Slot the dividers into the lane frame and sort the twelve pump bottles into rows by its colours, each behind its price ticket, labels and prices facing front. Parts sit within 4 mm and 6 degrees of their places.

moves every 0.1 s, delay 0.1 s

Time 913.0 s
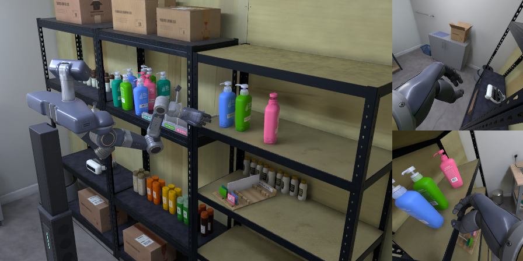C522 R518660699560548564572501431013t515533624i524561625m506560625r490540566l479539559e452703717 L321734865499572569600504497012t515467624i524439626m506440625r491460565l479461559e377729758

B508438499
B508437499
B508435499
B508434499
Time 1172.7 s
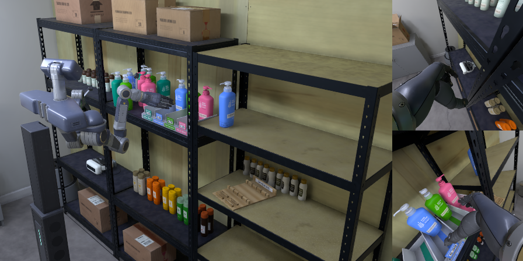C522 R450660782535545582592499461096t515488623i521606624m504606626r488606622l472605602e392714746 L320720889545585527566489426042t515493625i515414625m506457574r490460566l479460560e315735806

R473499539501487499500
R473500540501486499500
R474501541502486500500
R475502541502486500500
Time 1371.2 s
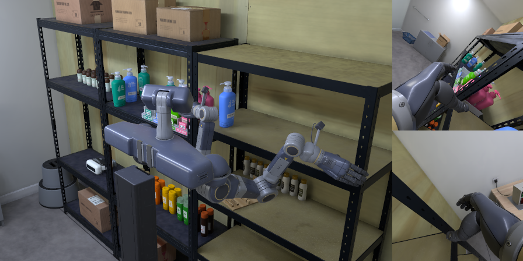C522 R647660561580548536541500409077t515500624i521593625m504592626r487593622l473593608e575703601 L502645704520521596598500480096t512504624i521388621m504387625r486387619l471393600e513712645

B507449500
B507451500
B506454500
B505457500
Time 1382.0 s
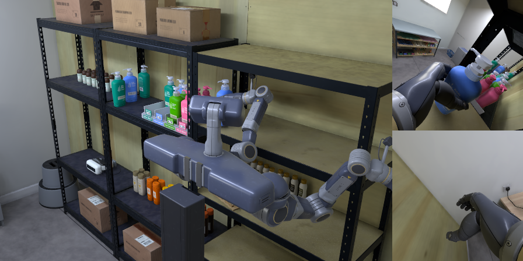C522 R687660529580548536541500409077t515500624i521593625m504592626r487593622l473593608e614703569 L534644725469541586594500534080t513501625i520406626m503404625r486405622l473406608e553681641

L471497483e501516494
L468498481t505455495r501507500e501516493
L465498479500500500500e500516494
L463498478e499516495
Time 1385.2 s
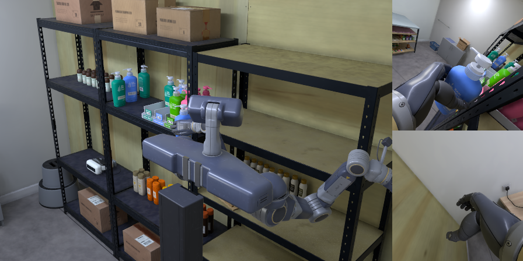C522 R684661530580549536541500409077t515500624i521593625m504592626r487593622l473593608e608703572 L483674718496540591600500504080t515501625i520406625m503404625r487406621l473406608e538716635

B489540500
Lt503456495r501508501 B487546500
B486552499
B485556499
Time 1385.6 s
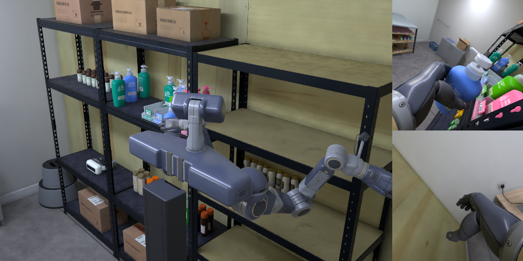C522 R666660542580548536541499409077t515500624i521593625m504592626r487593622l473593608e591703583 L465675729496541591600500504080t515501625i520406625m503404625r487406622l473406608e520716646

B484559499
Lr501507501 B483561499
B483563499
B483563499
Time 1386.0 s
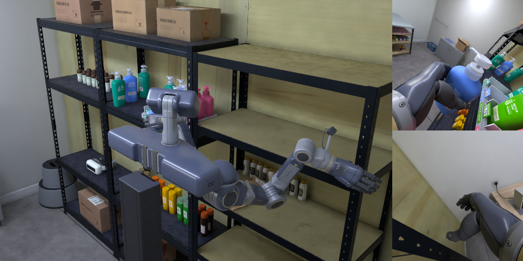C522 R642660555580548535540500409077t515500624i521593625m504592626r487593622l473593608e567703598 L443675744497540591600500504080t514501625i520406625m503404625r486406622l473406608e497716661

Lr501506500 B484562499
B484559499
B484556499
L502497496 B486552499
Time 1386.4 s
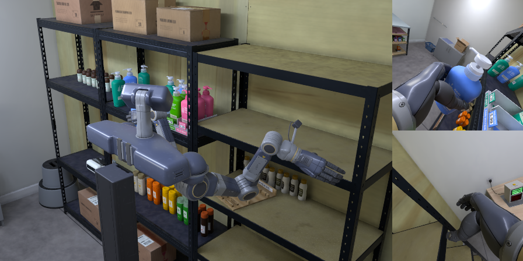C522 R617659571580548535540499408077t515500624i521593625m504592626r487593622l473593608e543703613 L418675760497541591600500503080t514501625i520406625m503404625r486406622l473406608e473716675

B488546499
B489540500
B490533500
B493525499
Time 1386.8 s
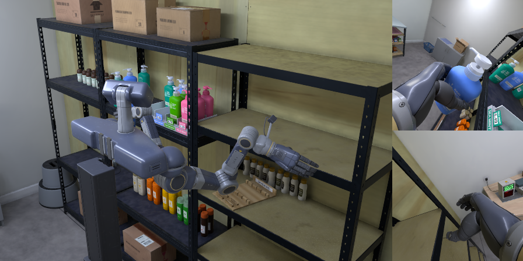C522 R600659582580548535540499408077t515500624i521593625m504592626r487593622l473593608e527703623 L401675771497541591600500503080t514501625i520406625m503404625r486405622l473406608e457716685

B496517499
B498509500
hold
hold
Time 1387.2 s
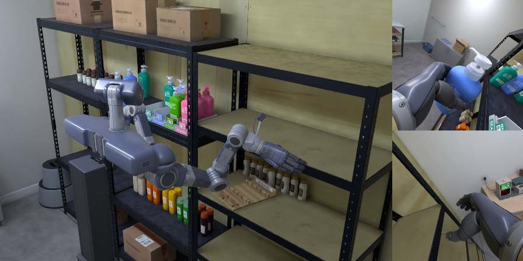C522 R594659585581548535540499408077t515500624i521593625m504592626r487593622l473593608e523703625 L396675775497541591600500503080t514501625i520406625m503404625r486405622l473406608e453716688

hold
hold
hold
hold
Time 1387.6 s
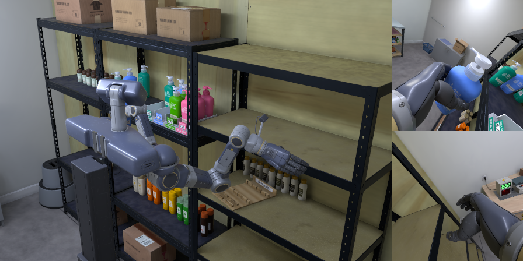C522 R596660584580548535540500408077t515500624i521593625m504592626r487593622l473593608e523703625 L397675774497540591600500503080t514501625i520406625m503404625r486406622l473406608e454716688

hold
hold
hold
hold
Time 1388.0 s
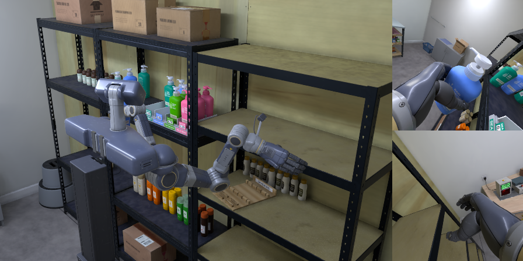C522 R595660585580548535540499408077t515500624i521593625m504592626r487593622l473593608e523703625 L396675775497541591600500503080t514501625i520406625m503404625r486405622l473406608e453716688

L505492500500503500500
L510486503500506500500
L516481505500510500500
L521477507500512500500
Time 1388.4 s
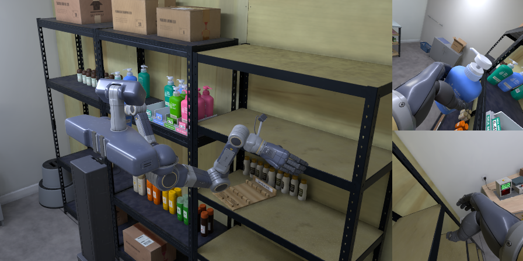C522 R595660584580548535540500408077t515500624i521593625m504592626r487593622l473593608e523703625 L400672776503541591600500497080t514501625i520406625m503404625r486405622l473406608e456712690

L526473510500514500500
L529470512500516500500
L529468512501518500500
L528468513501518500500
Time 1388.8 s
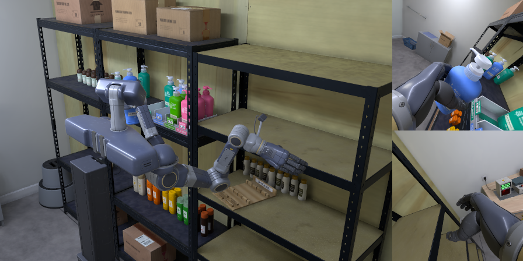C522 R595660585580548535540500408077t515500624i521593625m504592626r487593622l473593608e523703625 L413660781524541588597500474080t514501625i520406625m503404625r486405622l473406608e460700694

L526469514500517500500
L525469514500517500500
L524471515500518499500t506457495i501525500r501507501
L523473516500518499500
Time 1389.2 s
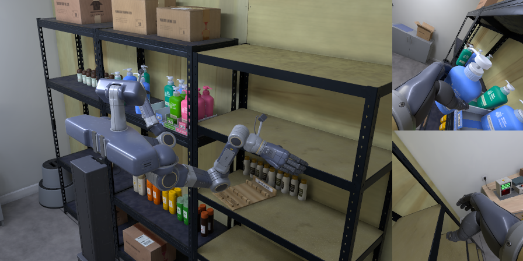C522 R595660585580548535540499408077t515500624i521593625m504592626r487593622l473593608e523703625 L427647788547542578586500449080t514501625i520406625m503404625r486405622l473406608e461685699

L523477516500517500500
L523482516500517500500
L522490516500517499500
L521498516501517499500e495489507
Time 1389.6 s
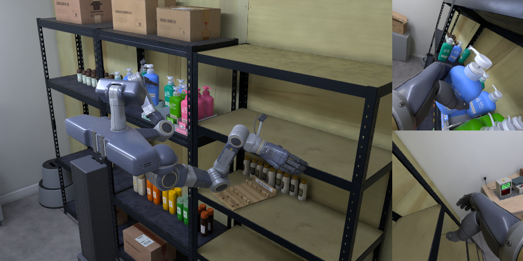C522 R595660585580548535540500408077t515500624i521593625m504592626r487593622l473593608e523703625 L439639796566542562569500428080t515501625i521407626m503404625r487406622l473406608e458674705

L521508516500517500500e494495508
L521517516500517500500e493502509
L519527517500517500500e492507510
L518533517500517500500e492509510
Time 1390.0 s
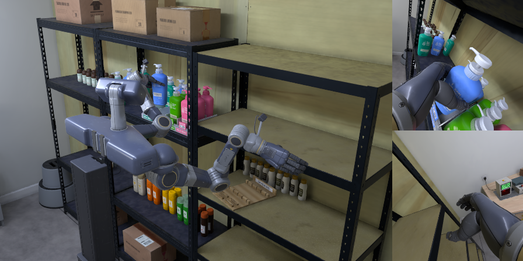C522 R595660585580548535540500408077t515500624i521593625m504592626r487593622l473593608e523703625 L450645803580542543547500412080t515501625i521407626m503404626r487406622l473406608e455674709

L515533515500515499500
L514532514500513499500
L514525513500509500500
L513517512500505500500
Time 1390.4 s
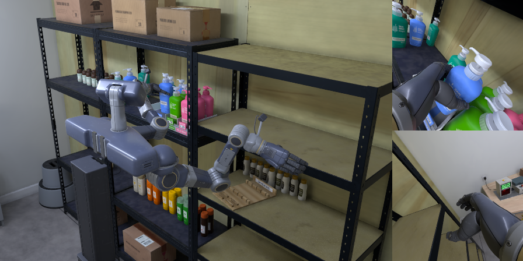C522 R595660585580548535540499408077t515500624i521593625m504592626r487593622l473593608e523703625 L458661810587542524526499404080t515501625i521407626m503404626r487406622l473406608e451679713

L512510509
L510506507
L505501502500500500500t503457495r501506500
L500498499
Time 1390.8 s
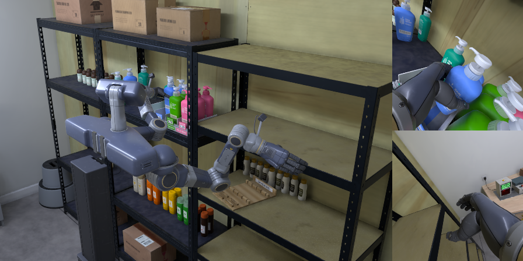C522 R595660585580548535540499408077t515500624i521593625m504592626r487593622l473593608e523703625 L463666815588542521523499403080t515501625i521407626m503404626r487406622l473406608e450680714

hold
hold
L498497497
hold
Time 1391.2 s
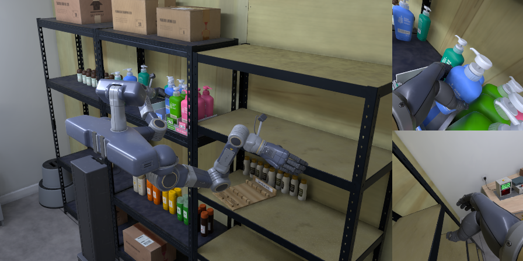C522 R595660585580548535540499408077t515500624i521593625m504592626r487593622l473593608e523703625 L463666816588543521523499403080t514501625i521407626m503404625r487406622l473406608e450680714

L499497496
hold
hold
hold
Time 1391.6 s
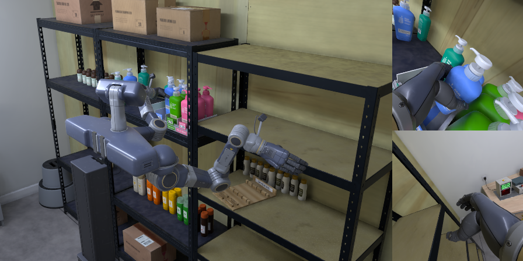C522 R595660585580548535540499408077t515500624i521593625m504592626r487593622l473593608e523703625 L463666815588543521523499403080t514501625i521407626m503404625r487406622l473406608e450680714

L501499500
L503502503t506457495
L504504504
L504504503500499499500
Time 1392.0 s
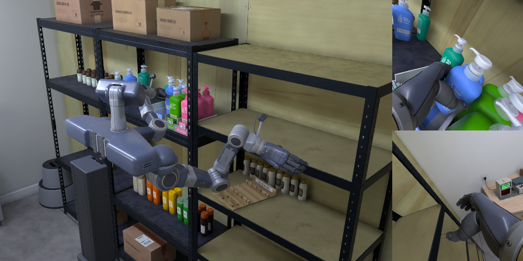C522 R595660585580548535540499408077t515500624i521593625m504592626r487593622l473593608e523703625 L465667817588543521523499403080t514501625i521407626m503404625r487406622l473406608e449681715

L503503502
L501503500500500500500
L499502498
L499502498
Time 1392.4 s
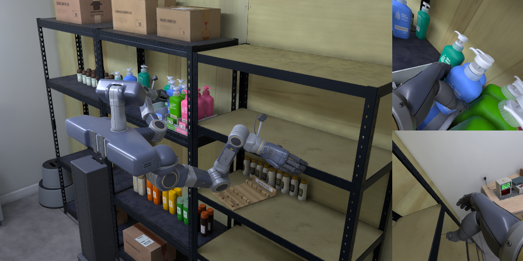C522 R595660585580548535540499408077t515500624i521593625m504592626r487593622l473593608e523703625 L466670819588542521524499403080t515501625i521407626m503404626r487406622l473406608e449682714

hold
L499498497
hold
hold
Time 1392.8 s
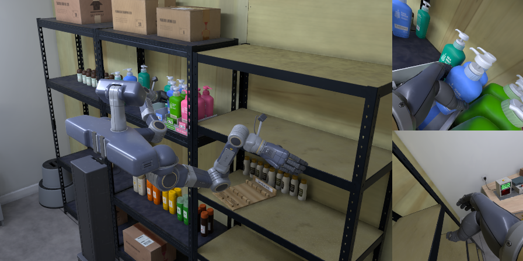C522 R595660585580548535540499408077t515500624i521593625m504592626r487593622l473593608e523703625 L466671819588542521524499403080t515501625i521407626m503404626r487406622l473406608e449683714

Lt500487501i500501501m500492500r500493500l500494497
Lt497510498i500493499m500482497r500487498l499491496
Lt497514497i500491499m500482497r500483496
Lt499514497i501491498m500484497r499486497l498492496
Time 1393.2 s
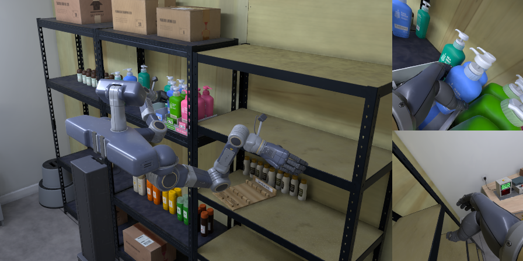C522 R595660584580548535540500408077t515500624i521593625m504592626r487593622l473593608e523703625 L466670818588542521524499403092t513504624i521401625m503393625r487397621l473401605e449682714

L500502498t500505499i502494499m500494500r499494499l498493496
Lt501495502i502495499m500500502r499498501
Lt501491502i500496499m500504502r500501501
Lt501492502i500495498m501503501l500499499
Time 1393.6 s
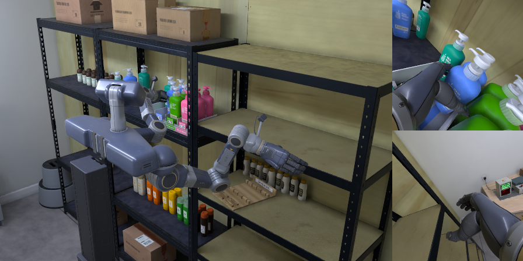C522 R595660584580548535540500408077t515500624i521593625m504592626r487593622l473593608e523703625 L466671818588542521524499403096t512511623i523392623m503384624r486387619l470393601e449683714

L499500499i499496498
Li499498499
Li499497499
Li500496498
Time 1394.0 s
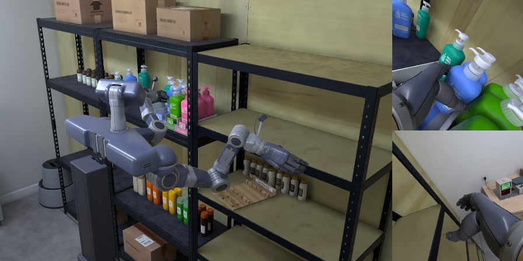C522 R595660584580548535540500408077t515500624i521593625m504592626r487593622l473593608e523703625 L466671818588542521524499403096t513505624i521390622m504387625r486388620l471396602e449683714

Lt500499500i500498499
Lr501500500
L499500500i500501501
hold
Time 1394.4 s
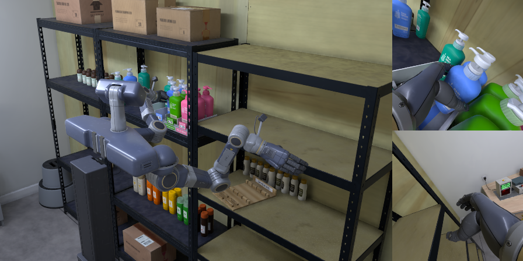C522 R595660584580548535540500408077t515500624i521593625m504592626r487593622l473593608e523703625 L466671818588542521524499403096t513504625i521387621m504387625r487388620l471396602e449683714

hold
hold
L494499495
L489499491
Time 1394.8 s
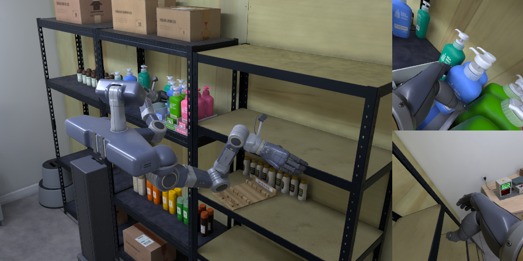C522 R595660584580548535540500408077t515500624i521593625m504592626r487593622l473593608e523703625 L466671818588542521524499403096t513504625i521390622m504387625r487388620l471396602e449683714

L483499489
L478498488
L475495489500497500500e501498499
L475491490500494500500
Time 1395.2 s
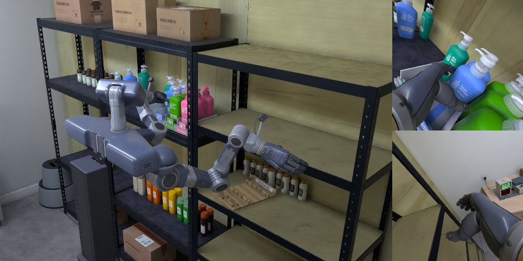C522 R595660584580548535540500408077t515500624i521593625m504592626r487593622l473593608e523703625 L458671814588542522525499403096t513504625i521390622m504387625r487388620l471396602e450684714

L476484489500490500500
L476479487500486500500
L477476487500484499500
L478475487500483499500
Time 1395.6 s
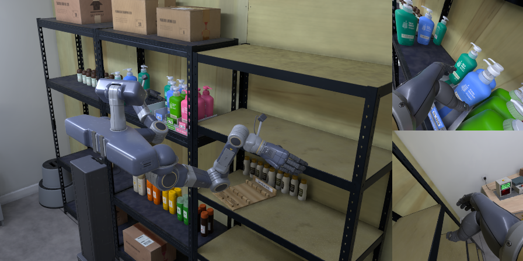C522 R595660584580548535540499408077t515500624i521593625m504592626r487593622l473593608e523703625 L447664810583542537542499409096t513504625i521390622m504387625r487388620l471396602e453682711

L480475489499482500500
L483476491499482501500
L486477492500482501500
L488478492500482500500
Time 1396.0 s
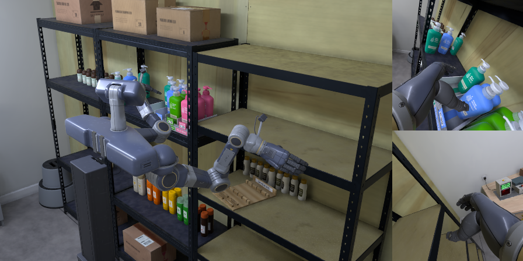C522 R595660584580548535540500408077t515500624i521593625m504592626r487593622l473593608e523703625 L438653807569543558565498424096t513504625i521390622m504387625r487388620l471395602e456680707

L489479492501482500500
L489478492501482500500
L490478492500482500500
L489478493500482500500e502492498
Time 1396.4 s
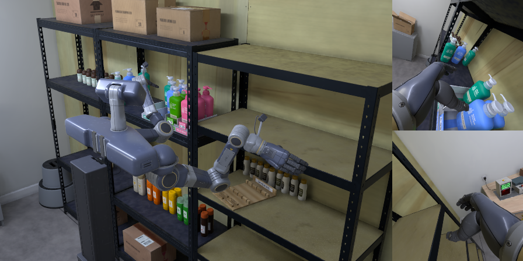C522 R595660584580548535540500408077t515500624i521593625m504592626r487593622l473593608e523703625 L433643804550542576584498445096t513504625i521390622m504387625r487388620l471395602e458678704

L489480494500483500500
L490481495500485500500
L491484495500487500500
L492487496500489500500
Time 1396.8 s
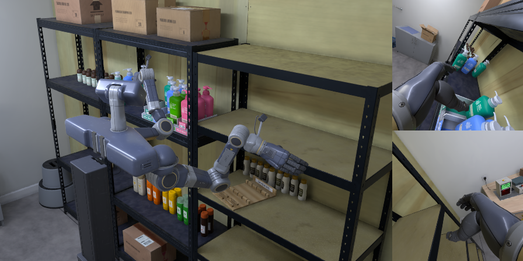C522 R595660584580548535540500408077t515500624i521593625m504592626r487593622l473593608e523703625 L428635802530542586595499468096t513504625i521390622m504387625r487388620l471395602e458675705

L493490497500491500500
L495492497500493500500
hold
hold
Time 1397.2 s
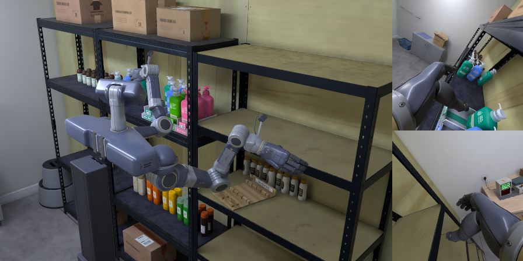C522 R595660584580548535540500408077t515500624i521593625m504592626r487593622l473593608e523703625 L426630801519542589598499480096t513504625i521390622m504387625r487388620l471395602e456673707

hold
L498499499
hold
B500504500
B500512500
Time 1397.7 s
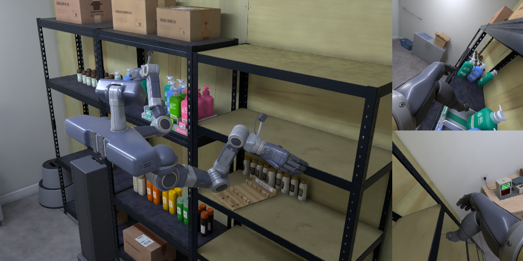C522 R595660584580548535540500408077t515500624i521593625m504592626r487593622l473593608e523703626 L426630801519542589598499480096t513504625i521390622m504387625r487388620l471395602e456673707

B500520500
B500528500
B500535500
B500542500
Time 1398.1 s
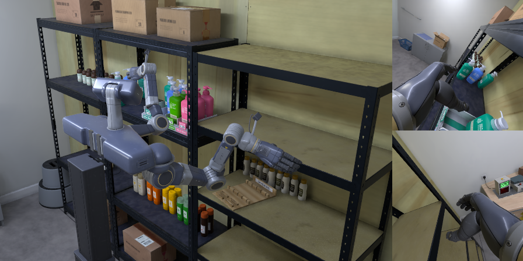C522 R587660593580548535540500408077t515500624i521593625m504592626r487593622l473593608e515703635 L418630810519542589598499480096t513504625i521390622m504387625r487388620l471394602e448673716

B500548501
B500553501
L499500499 B501556500
B501559500
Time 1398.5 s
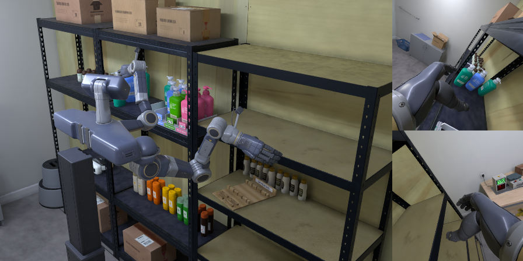C522 R571660611580548535540500408077t515500624i521593625m504592626r487593622l473593608e499703652 L402630828519542589598499480096t513504625i521390622m504387625r487388620l471394601e432673733

B500561500
B500563500
B500563500
B500561501
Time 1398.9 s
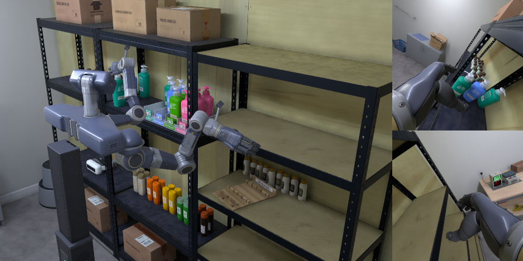C522 R553660632580548535540500408077t515500624i521593625m504592626r487593622l473593608e481703673 L383630849519542589598499480096t513504625i521390622m504387625r487388620l471394601e414673754

B500559501
B500556500
B500551499
B500546500
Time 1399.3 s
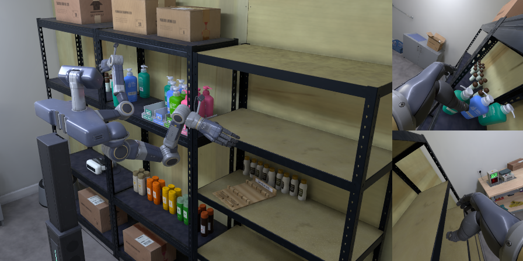C522 R535659651580548535540499408077t515500624i521593625m504592626r487593622l473593608e464703691 L365631868519542589598498480096t513504625i521390622m504387625r487388620l471394601e397673773

B500540500
B500533500
B500526500
B500519501
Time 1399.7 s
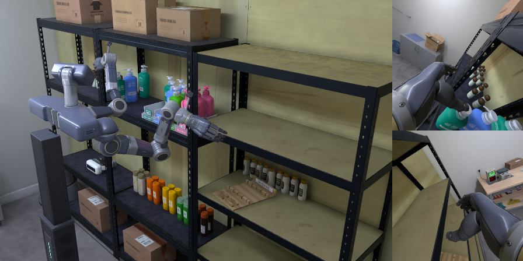C522 R525659663580548535540499408077t515500624i521593625m504592626r487593622l473593608e453703703 L355631880519542589598498480096t513504625i521390622m504387625r487388620l471394601e386673784

B500511500
hold
hold
hold
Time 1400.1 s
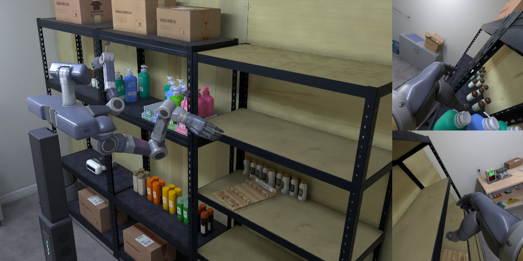C522 R523660664580548535540499408077t515500624i521593625m504592626r487593622l473593608e451703705 L353631881519542589598499480096t513504625i521390622m504387625r487388620l471394601e385673786

hold
hold
hold
hold
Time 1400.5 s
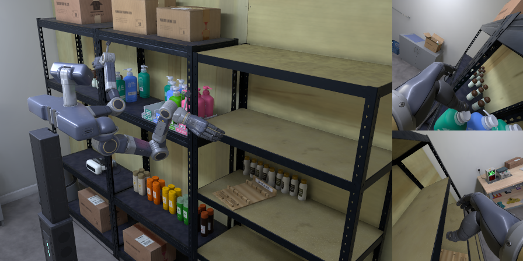C522 R524660664580548535540500408077t515500624i521593625m504592626r487593622l473593608e451703705 L354630881519542589598499480096t513504625i521390622m504387625r487388620l471394601e384673786

hold
hold
hold
L503507496500497501500t502508499i500504502m500507501r501505502l501502501
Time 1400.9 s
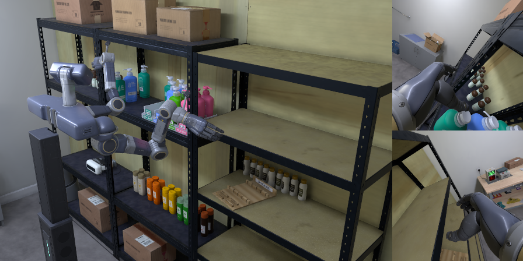C522 R523660664580548535540500408077t515500624i521593625m504592626r487593622l473593608e451703705 L354630881519542589598499480096t513504625i521390622m504387625r487388620l471394601e384673786

L507516495501494501500
L512524494501491502500r500505502
L515530492502489502500t501503499m500502500
L518537491503487501500
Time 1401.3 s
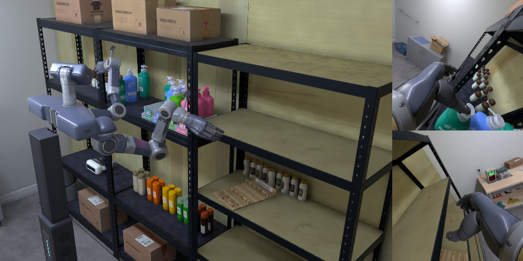C522 R523660664580548535540500408077t515500624i521593625m504592626r487593622l473593608e451703705 L359641878506541591600502493096t515512623i521394624m504393625r487393622l472398604e386684783

L520541489505486500500
L523543489507487500500
L524542490509487501500e497531488
L523537491508487501500e498520491
